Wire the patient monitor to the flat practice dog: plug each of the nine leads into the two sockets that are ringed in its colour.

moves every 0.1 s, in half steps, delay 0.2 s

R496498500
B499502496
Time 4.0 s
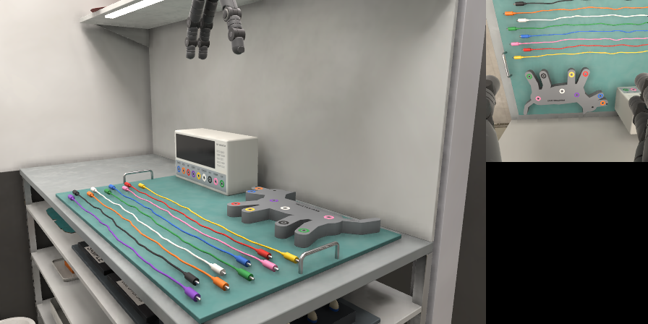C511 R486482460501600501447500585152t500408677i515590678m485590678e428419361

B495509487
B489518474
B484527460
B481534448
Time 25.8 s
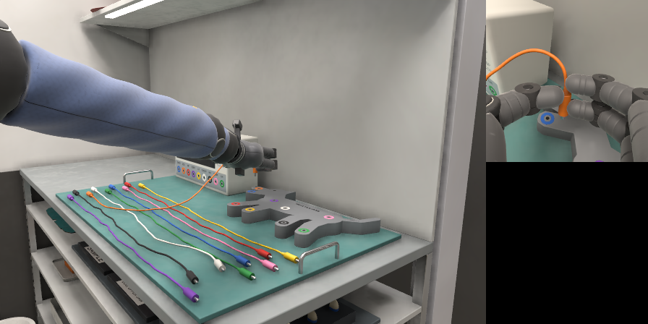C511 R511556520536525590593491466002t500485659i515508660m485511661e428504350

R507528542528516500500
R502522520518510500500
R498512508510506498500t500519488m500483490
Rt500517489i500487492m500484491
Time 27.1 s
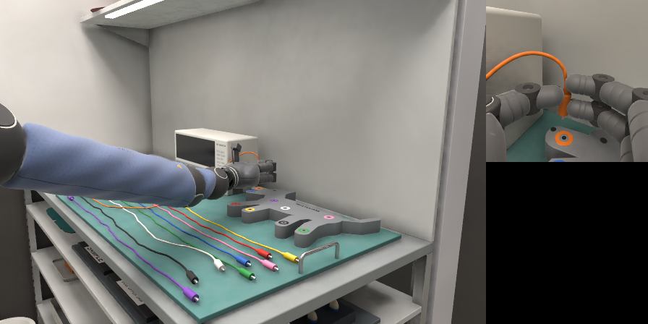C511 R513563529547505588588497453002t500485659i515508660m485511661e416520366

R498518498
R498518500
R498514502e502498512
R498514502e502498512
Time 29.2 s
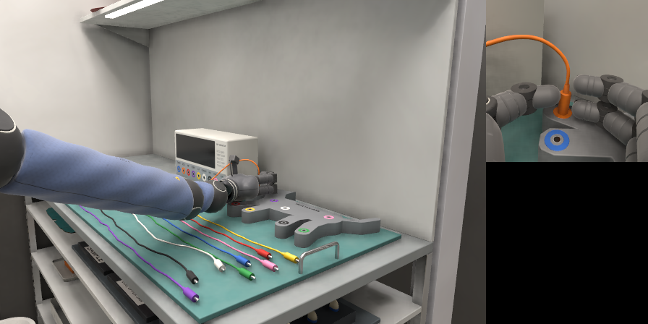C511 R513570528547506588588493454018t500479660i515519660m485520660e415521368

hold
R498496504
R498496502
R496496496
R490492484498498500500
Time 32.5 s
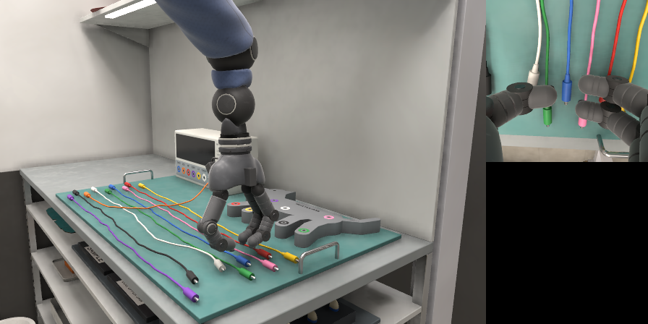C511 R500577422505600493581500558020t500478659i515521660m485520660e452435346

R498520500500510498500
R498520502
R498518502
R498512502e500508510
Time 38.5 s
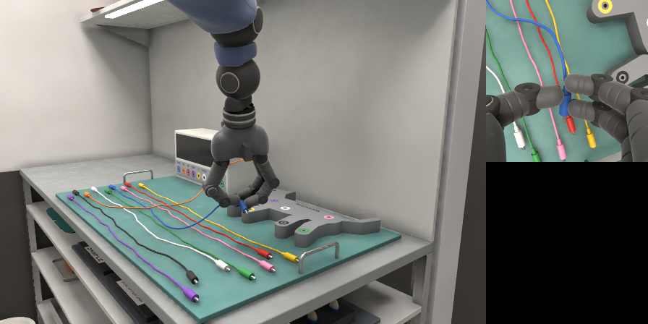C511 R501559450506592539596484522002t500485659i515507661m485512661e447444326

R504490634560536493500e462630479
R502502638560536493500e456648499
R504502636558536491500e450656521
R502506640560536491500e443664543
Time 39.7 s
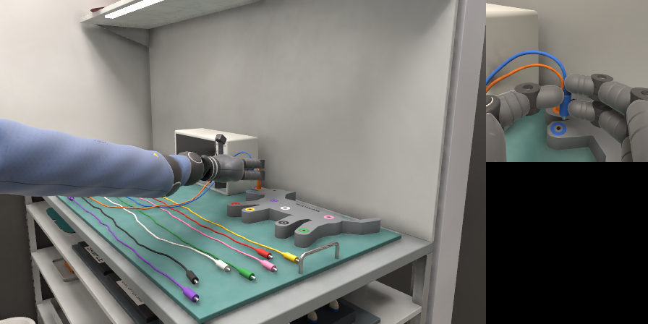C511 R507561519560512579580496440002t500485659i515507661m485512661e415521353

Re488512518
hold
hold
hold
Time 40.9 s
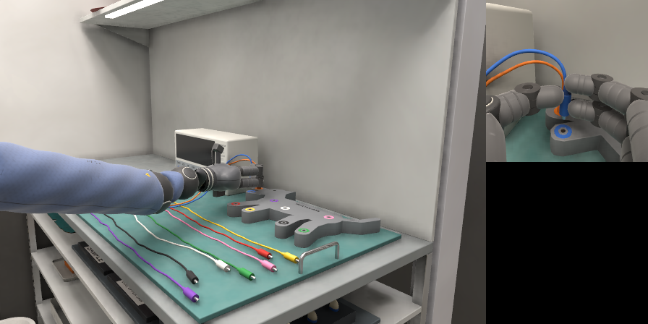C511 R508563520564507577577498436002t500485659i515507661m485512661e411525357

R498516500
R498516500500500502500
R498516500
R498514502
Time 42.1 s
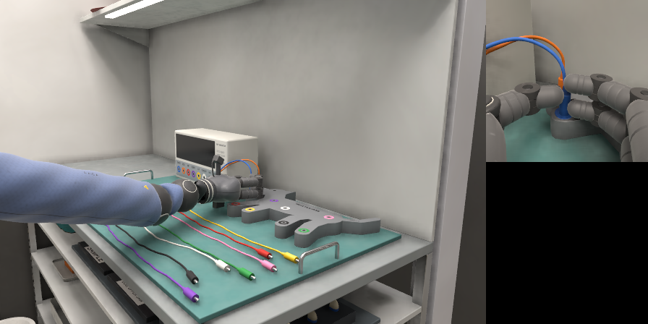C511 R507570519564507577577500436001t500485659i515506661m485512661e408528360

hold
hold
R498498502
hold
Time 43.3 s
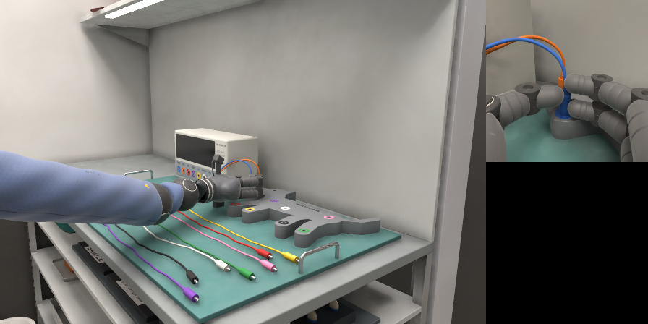C511 R507570520564508577577500436004t500485658i515509659m485513660e409527359

Rt500495501i500506501m500505501
Rt500499500
Rm500499500
R498496504
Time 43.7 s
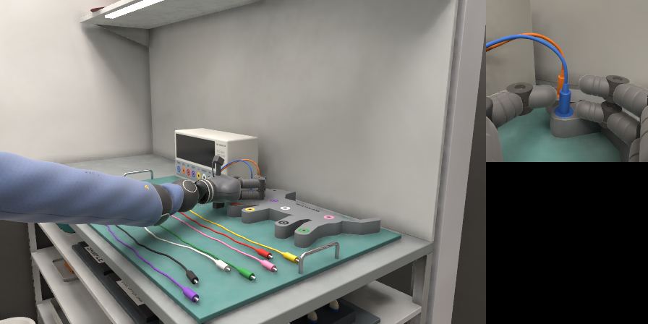C511 R508571519564508577577500436021t500478659i515521660m485521660e409528359

hold
R496496500
R494496494
R484488484496498500500
R476478472492494500500
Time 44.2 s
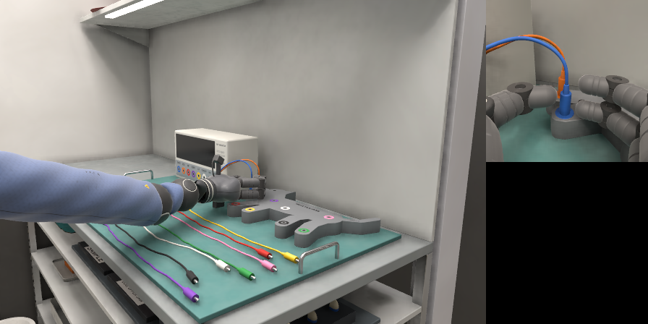C511 R507570519564508577577500436020t500478659i515521660m485521660e408528358

R471468452484490500500e531462415
R467462433474484498500e546436391
R469466409464476499500e556408371
R470474390458470501500e558386365
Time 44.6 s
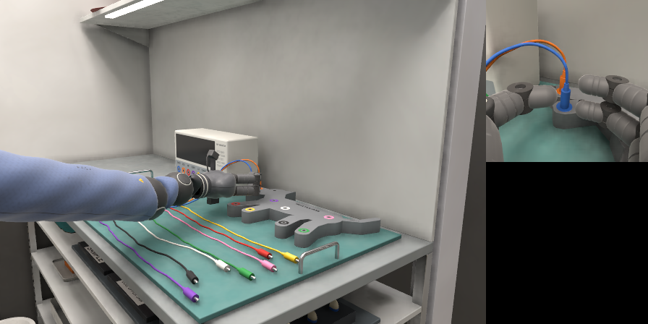C511 R502566511560514579580495440020t500478659i515521660m485520660e414521342

R474488378454468501500e556374373
R476498374452468501500e550370389
R478506370450468503500e542368405
R480504368450468503500e539366421
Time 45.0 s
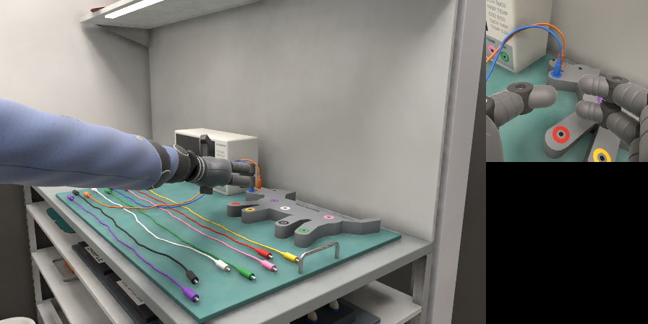C511 R496562488545538581589479460020t500478659i515521660m485520660e424497315

R478504366450468503500e535370437
R478508370450468503500e531376453
R480506368448468503500e529378468
R478504370450468503500e528386482
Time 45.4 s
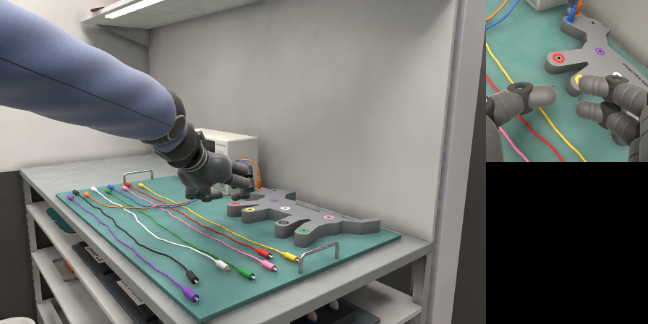C511 R491564460528564571595471489020t500478659i515521660m485520660e430472300

R480504368448468503500e526390490
R478506370448468503500e524398500
R478506370448470503500e524408512
R478508370448470503500e522412516
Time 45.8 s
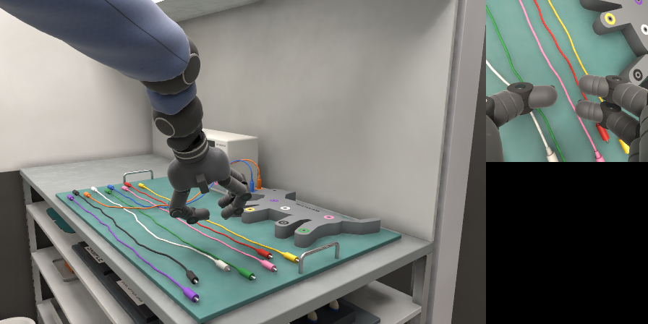C511 R487566432515585550594472519020t500478659i515521660m485520660e434450296

R478512378450470503500e527428534
R480516388450470503500e529440546
R485522414452472503500e533456561
R489526440458476503500e533478569
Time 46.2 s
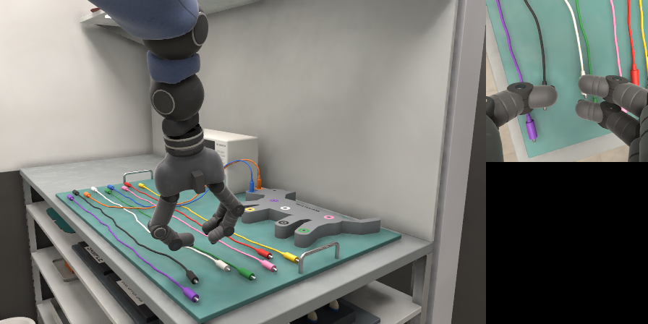C511 R482569404507598521587484547020t500478659i515521660m485520660e438435299

R493526468468482501500e529490566
R498520488480490500500
R498512498488494500500
hold
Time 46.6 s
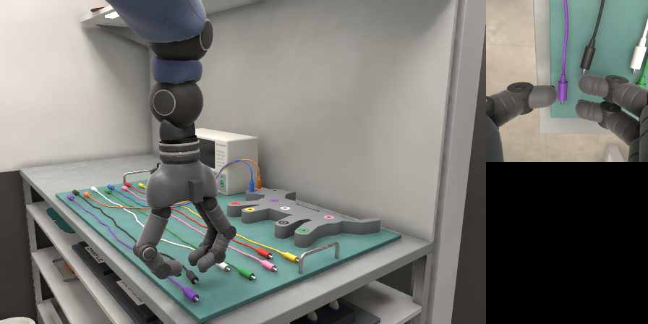C511 R480575392505600497579498562020t500478659i515521660m485520660e443432310

hold
hold
R504508492498504500500
R510520482498506500500
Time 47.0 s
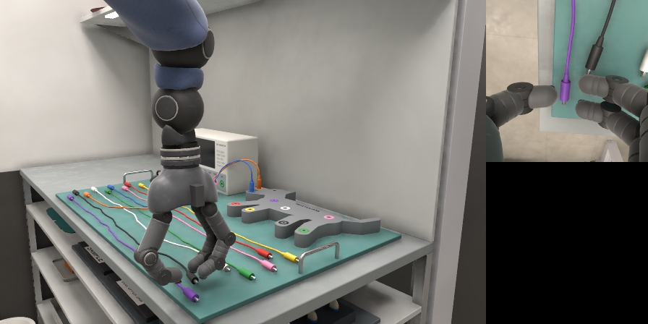C511 R480576392505600494578500563020t500478659i515521660m485520660e444432312

R510524482
R506522488500502498500
R496518502
R490510512
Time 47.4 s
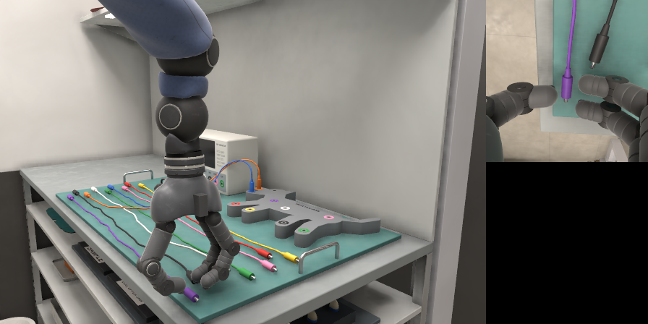C511 R482580389504600493579501561020t500478659i515521660m485520660e443435312

R486504522500500500500
R484502522
R486502516
hold
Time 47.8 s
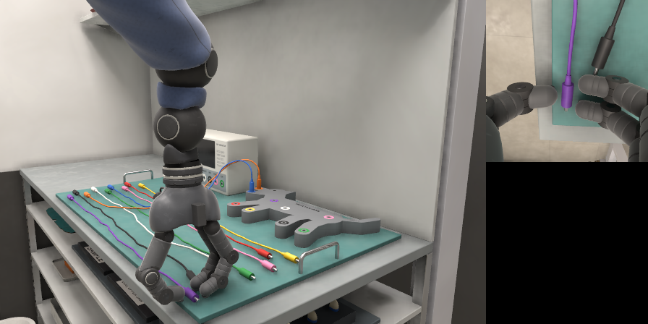C511 R480583391505600493580500560020t500478659i515521660m485520660e444437313

hold
hold
Rt500505500i500495500m500495500
hold
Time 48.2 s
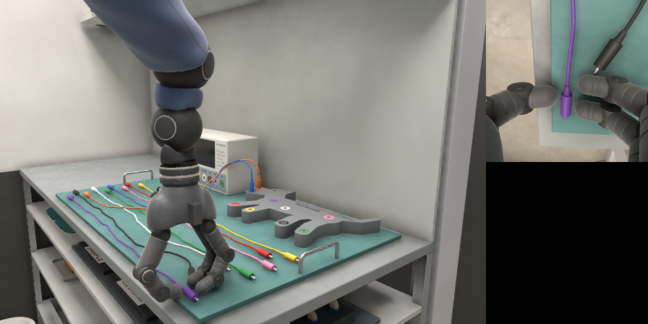C511 R479583392505600493580500560020t500478659i515520660m485520660e444438313

Rm500495500
Rt500503500i500496500m500495500
Rt500503500i500496501m500495500
Rt500503500i500496501m500495500
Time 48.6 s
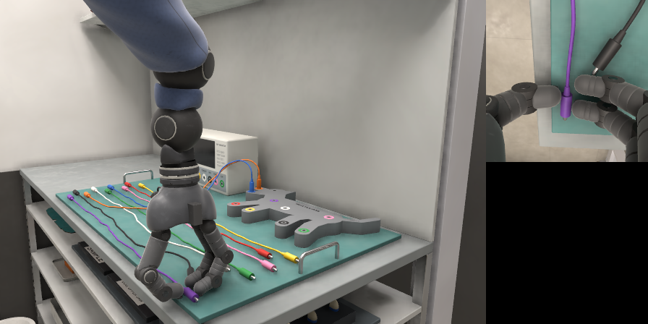C511 R479583392505600493580500560010t500483659i515516660m485516660e444438314

R498498502t500498500i500496501m500501500
Ri500495500
Ri500495500
Ri500495500
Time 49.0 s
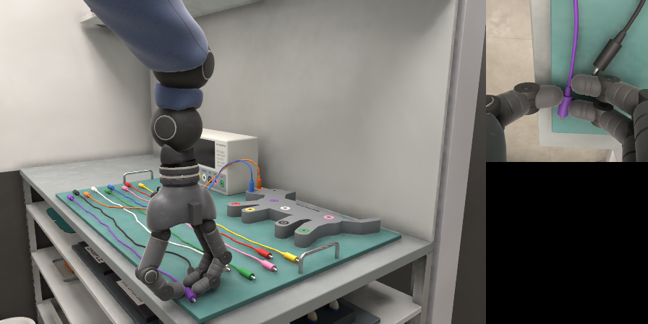C511 R479583393505600493580500560007t500483659i515512660m485513661e444438314

Ri500495500
Ri500495500
Ri500495500
Rt500505498i500498498m500497498
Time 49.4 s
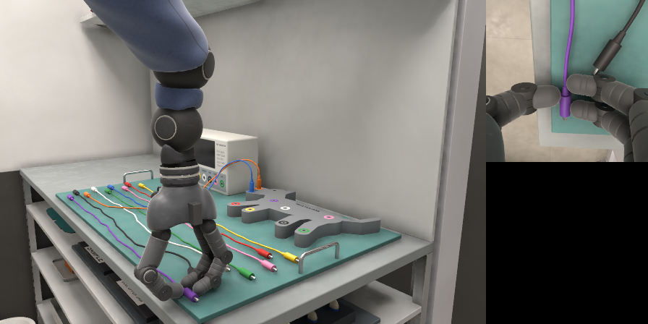C511 R479583392505600493580500560007t500482659i515508660m485515660e444438314

Rt500513493i500493495m500491495
Rt500519489i500488491m500485492
Rt500518489i500487491m500485492
Rt500513493i500489494m500488494
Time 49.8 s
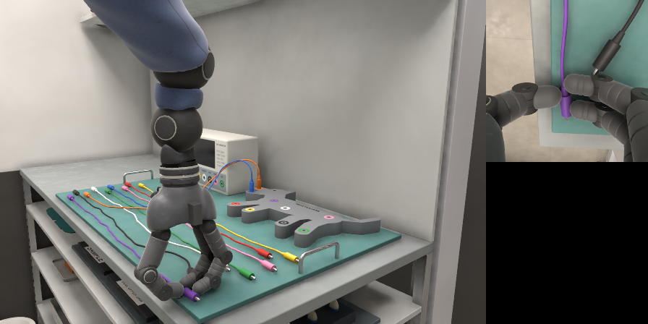C511 R479583392505600493580500560003t500485658i515506659m485514660e444438314

hold
hold
R498492502
R500482504e500488498
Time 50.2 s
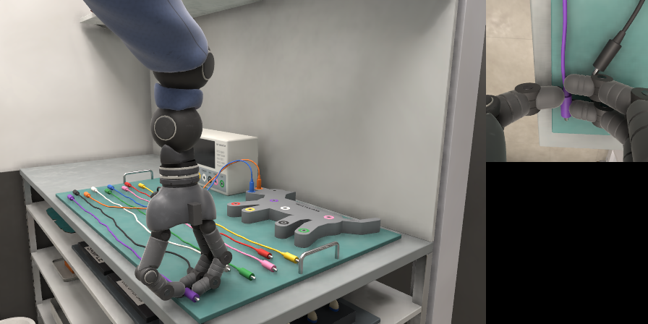C511 R479583392505600493580500560002t500486658i515506660m485514660e444438314

R504466514506504500500e498480490
R510452528514508500500
R519440550524516500500
R527430570534522499500
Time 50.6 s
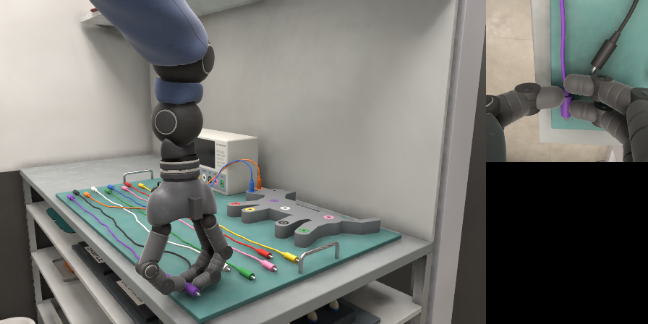C511 R480579394505600496581498559002t500486658i515506660m485513660e443434311

R533428585544526497500t500514492i500488493m500487493e475510444
R538430597550528497500t500516490i500486492m500485492
R542438609552530497500t500517489i500485491m500484491
R544452611554532499500t500518488i500484490m500483491e473572464
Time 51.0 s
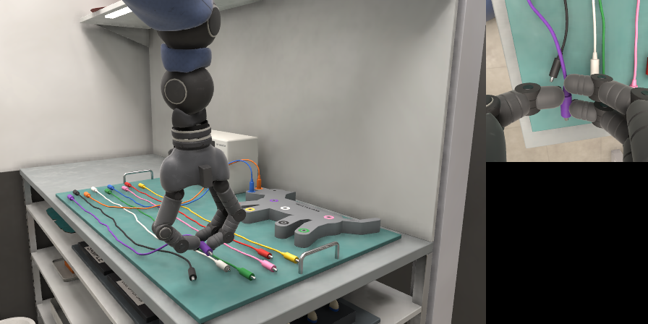C511 R486565410507597521589484543002t500486658i515506660m485513660e439435301

R544470619556532499500e476588478
R546484621554532497500t500519488e474604488
R546496625554532495500e474622504
R548500627556532495500e472632518
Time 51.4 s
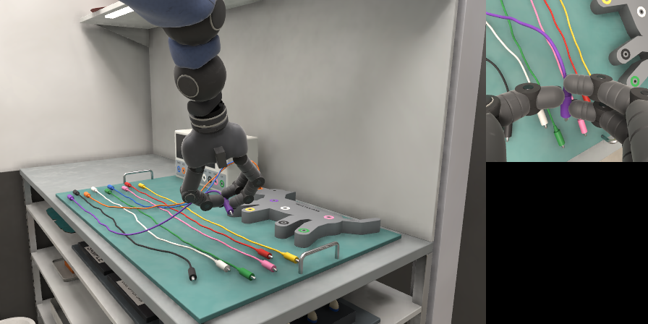C511 R496556434516584552595473514001t500486658i515506660m485513660e435451298

R546504627556532495500e471638532
R546504625556532495500e469642551
R546506629556534497500e465648571
R546506627556534497500e459650589
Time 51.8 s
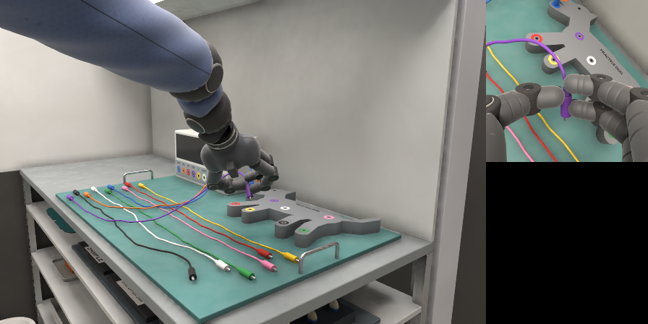C511 R507555461531559574595473482001t500486658i515506660m485513661e430477306

R542512621556534495500e452650605
R538520607554534495500e444646617
R531526582548532495500e440628613
R521530560540528495500
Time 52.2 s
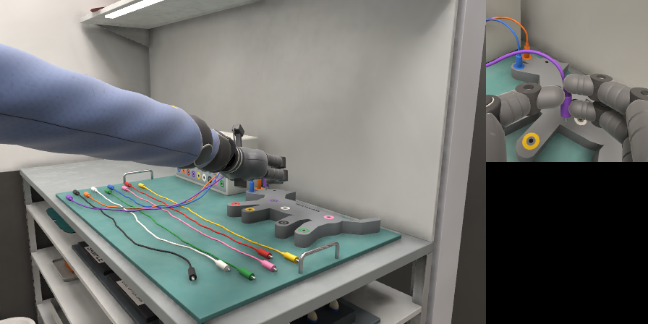C511 R517557487549528582587485453001t500486658i515506660m485513661e422505326

R513526534528520498500
R504520516518512498500
R502510506510508498500t500518489i500485491
Rt500515491i500487493m500486493
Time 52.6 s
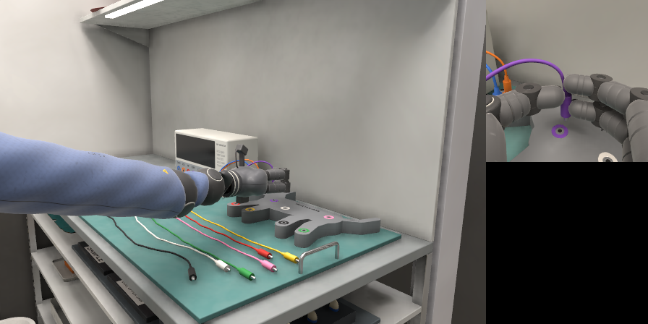C511 R522562497562508578578497438001t500486658i515506660m485513661e413521341

Rt500514491m500487493
Rt500514491i500488493
hold
hold
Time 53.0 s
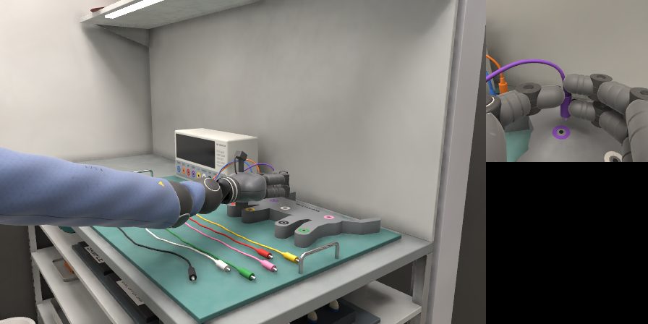C511 R522563497564505577577499436001t500486659i515506660m485513661e412523343

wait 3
R496506502502500502500
R494512502504500504500
R494516504504500504500
R496516504504500502500
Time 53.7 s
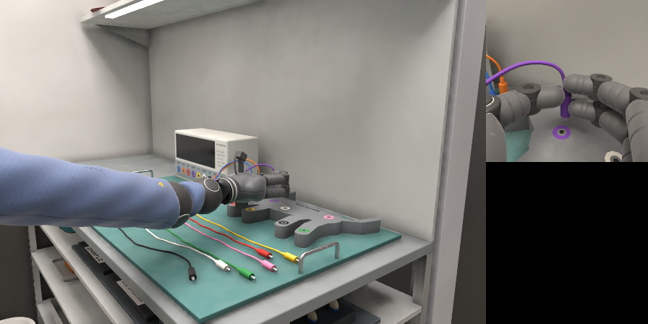C511 R522564497564505577577500436001t500486659i515506660m485513661e411524344

R498516502
R498514500
R498512502
R496516502t500515490i500487492m500487492e502500508
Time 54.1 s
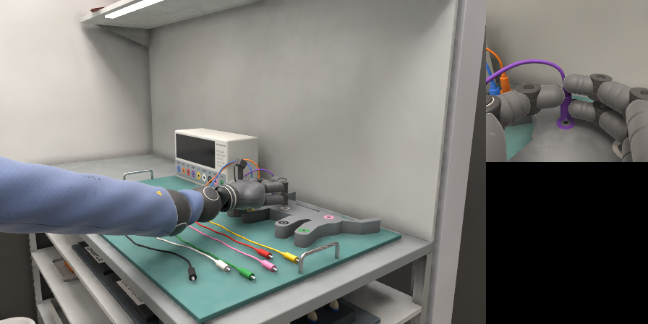C511 R522568497564504577577503436001t500486659i515506660m485512661e409526345

R496520502t500517489i500485491m500485492e500500508
R496524500t500519488i500484490m500483491
R496522500498500502500t500520487i500483489m500483490
hold
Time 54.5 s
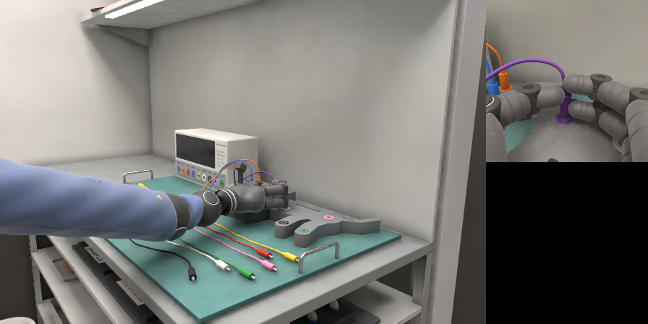C511 R522569497564503577577503436001t500486659i515506661m485512661e409526347

R496508502i500483489m500482489
R496502502
hold
hold
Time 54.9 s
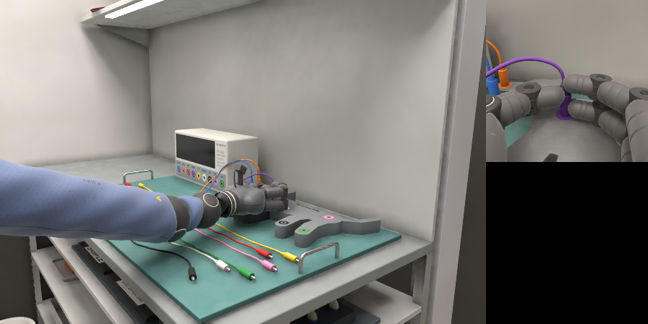C511 R522570497564504577577503436001t500486659i515505660m485512661e409526346

R498498502
hold
hold
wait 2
Rt500516489i500488492m500487491
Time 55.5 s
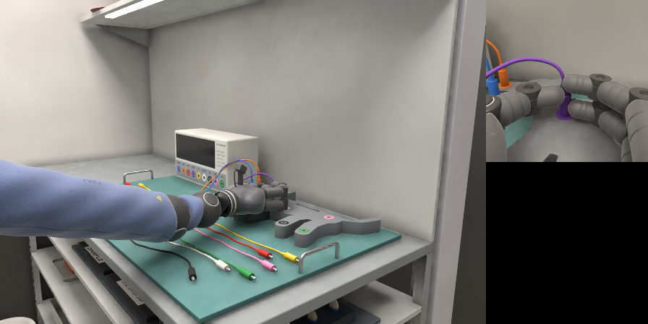C511 R522570497564505577577503436001t500486659i515505660m485512661e409526346

R498502504t500505495i500502497m500497496
Rt500494499i500513499m500506498
Rt500492500i500515500m500508499
Rt500491501i500514501m500508500
Rt500495501i500506501m500507501
Rt500499500m500506500
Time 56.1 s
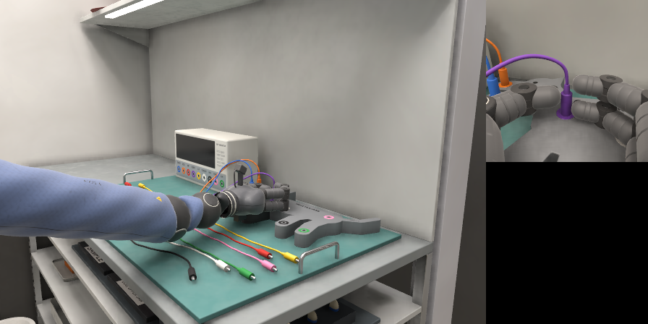C511 R522570498564505577577503436017t500479658i515519660m485518659e409526347

Rm500505501
hold
R500496502m500502501
R496496500m500501500
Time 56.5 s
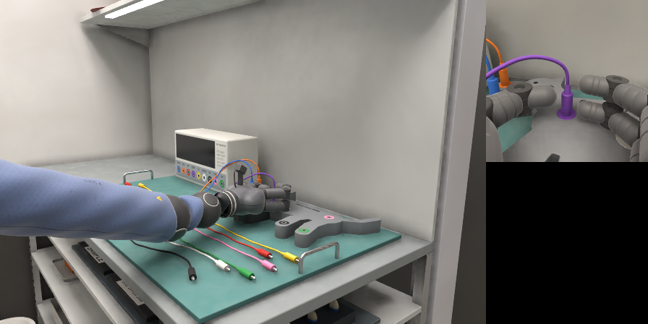C511 R522570498564505577577503436022t500478658i515521660m485523660e409526346

R492496494m500499500
R484490484496498500500m500498500
R478480476490494500500m500497500
R473468462478486500500e535446421
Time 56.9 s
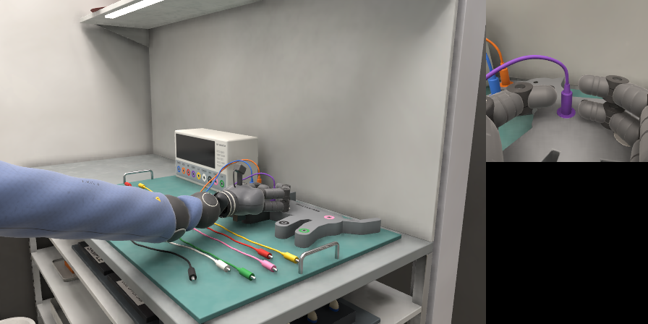C511 R520570496564506577577502436022t500478658i515521660m485523660e409526343

R471462452466476499500e554412403
R477466438454470499500e554402401
R483476428444464501500e545408413
R485488422440462501500e551398433
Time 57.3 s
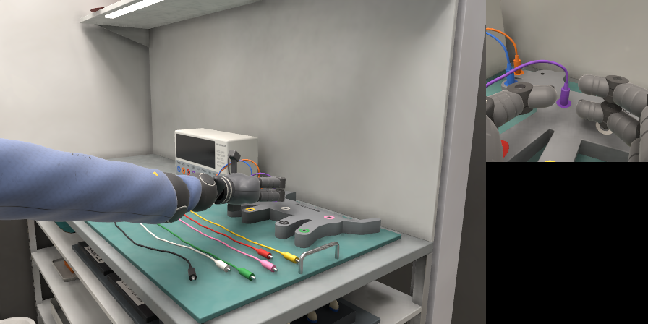C511 R515564486553523582585489448020t500478658i515521660m485521660e417511324

R491496416440460501500e565374453
R493506412440460501500e576358475
R495510410438460503500
R495510410436462503500
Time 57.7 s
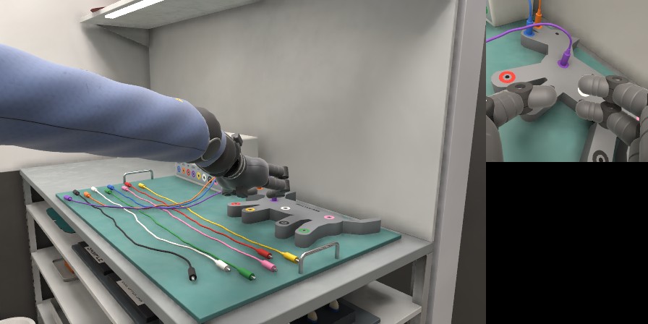C511 R512564468532556576594473480020t500478658i515521660m485521660e428488313

R497506408436462501500e569366541
R495508410436462503500e563374559
R493508412436462503500e557382575
R493514420436462501500e554398597
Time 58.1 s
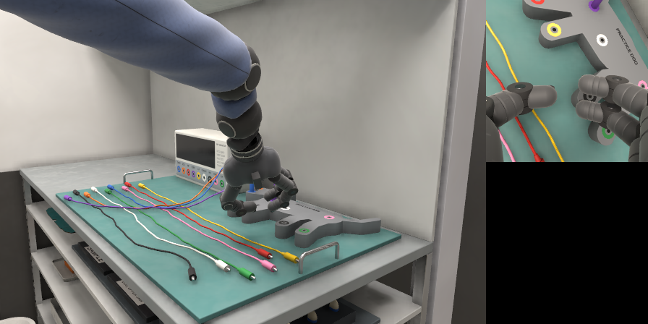C511 R511567448515584552594472518020t500478658i515521660m485521660e440462317

R495520432436462501500e548416621
R495526452440466503500e538440635
R498526472446470501500
R498524488460476501500
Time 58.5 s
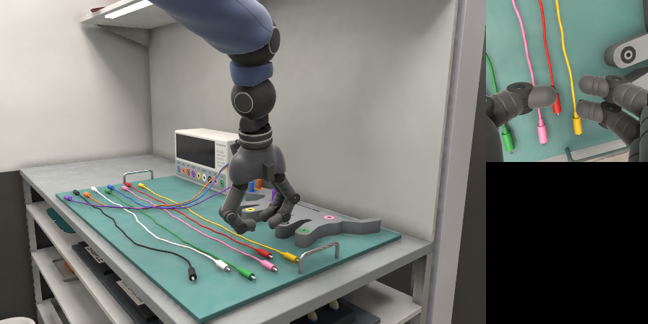C511 R510572432506599515585487551020t500478658i515521660m485521660e449445337

R498516498472484500500
R496508500484492500500
R496502502
hold
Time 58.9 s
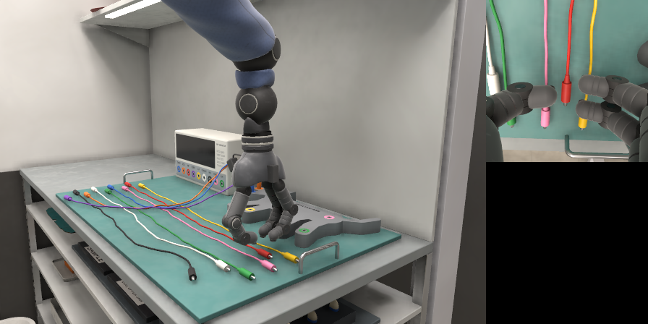C511 R510576430505600495578499562020t500478658i515521660m485521660e452442353

hold
R498510504498502500500
R500520504496504498500
R498524504
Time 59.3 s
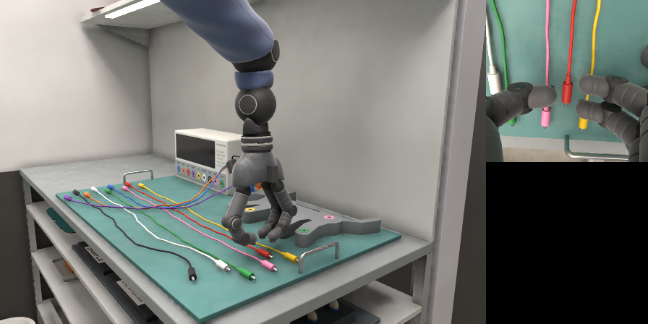C511 R510577430505600494578500562020t500478658i515521660m485521660e452443355

R498520504
R498518500500500500500
R498512500
hold
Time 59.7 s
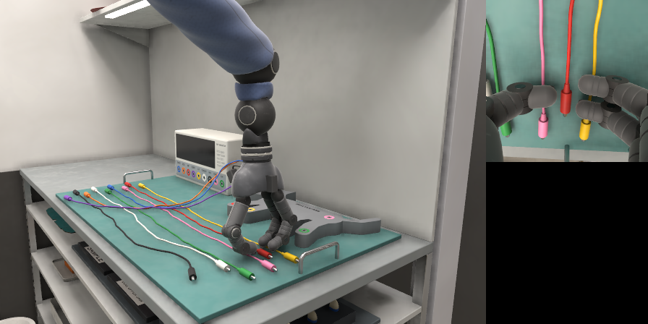C511 R510582430505600493579500561020t500478658i515521660m485521660e451446357

R498502502
hold
hold
hold
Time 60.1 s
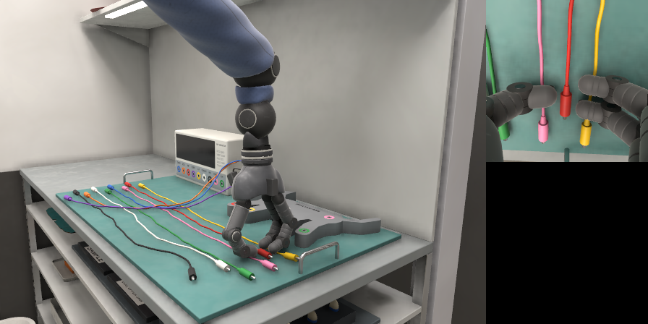C511 R510583430505600493579500561020t500478658i515521660m485521660e451447357

Rt500504500i500496501m500496500
R496504500m500495500
Rt500504500i500495500m500495500
Rt500504500i500495500m500495500
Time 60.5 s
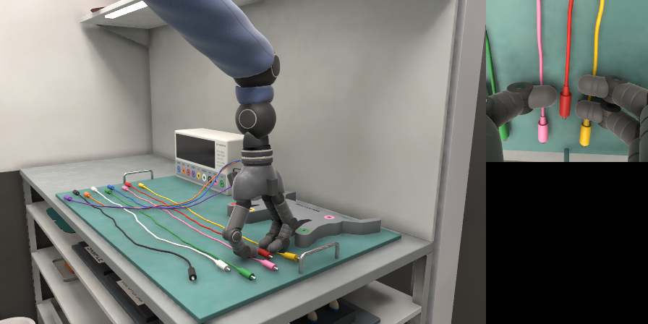C511 R510583431505600493579500561016t500480659i515519660m485518660e451447357

Rm500495500
Rt500503500i500495500m500495500
Rt500498500m500498500
Rt500498500i500496501m500500499
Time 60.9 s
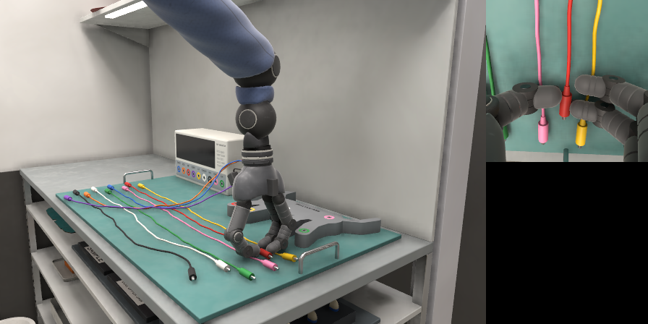C511 R510583431505600493579500561009t500483659i515517660m485513660e451447357

Ri500496501
Ri500496501m500501500
Ri500495500
Ri500495500
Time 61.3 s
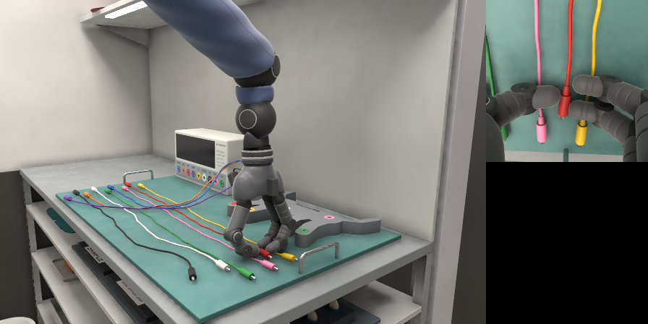C511 R510583431505600493579500561010t500481659i515514660m485513660e451447357

Ri500495500
Ri500496501
Ri500496501
Ri500495500
